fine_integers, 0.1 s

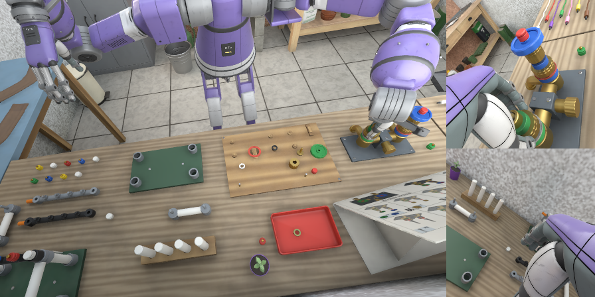R 295 -437 317, 0 0 -100, 100 0 0, 96, tips 15 -12 123, 21 106 124, 4 106 125, -13 107 122. L 459 388 90, 0 0 -100, 64 -77 0, 35, tips 15 -22 124, 23 -72 125, 7 -73 126, -10 -43 56. Base. Camera 792 -78 663, -53 -1 -85, 14 99 -9
29530,-43713,31673,-22184,-22197,-24,9600,1493,-1202,12307,2112,10564,12424,394,10633,12533,-1255,10668,12163,45853,38756,9047,-29517,-10672,-27,3527,1456,-2208,12401,2334,-7154,12533,652,-7316,12554,-991,-4285,5559,0,0,0

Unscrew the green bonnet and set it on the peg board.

29513,-43727,31670,-22180,-22191,-31,9600,1492,-1200,12307,2113,10562,12425,393,10631,12533,-1256,10666,12164,45852,38756,9147,-28700,-12705,-24,2044,1641,-3865,12019,2275,-6586,12349,625,-6430,12306,-989,-4288,5551,2,18,1
